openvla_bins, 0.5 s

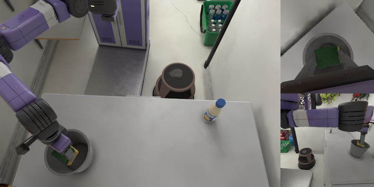R -289 216 702, -7 60 80, -86 -45 26, 71. Camera 1666, -4 -45 -89

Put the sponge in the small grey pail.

129 160 183 128 128 128 162
